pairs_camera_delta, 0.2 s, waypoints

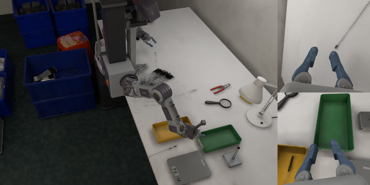R 371 248 1520, 65 25 72, 54 52 -66, 28. L 125 -420 2170, 72 50 47, -68 65 35, 28. Base. Camera 2058, 1 -70 -72

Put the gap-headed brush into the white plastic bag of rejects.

R: position x=+0 y=+0 z=+0 rotation rx=+0.1 ry=+0.0 rz=+0.1 | L: position x=+0 y=+0 z=+0 | base forward=-9 left=+13 turn_left=-2.4
